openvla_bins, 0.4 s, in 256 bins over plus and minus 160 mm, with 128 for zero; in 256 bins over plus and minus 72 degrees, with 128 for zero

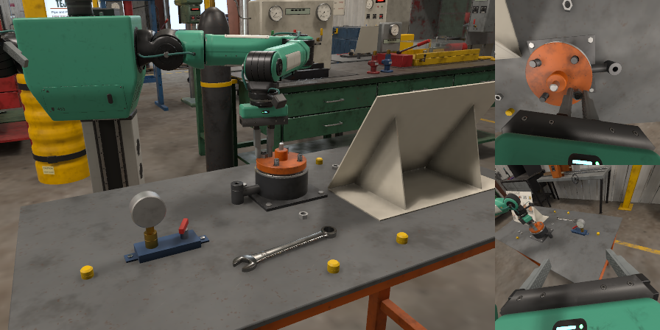R -540 -215 882, 76 62 -20, -50 35 -79, 110. L 41 -32 1020, 2 94 33, -98 8 -17, 18. Base. Camera 426, -2 -94 -35

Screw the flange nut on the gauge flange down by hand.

128 128 128 128 128 128 255 128 128 128 130 213 158 30 128 128 128
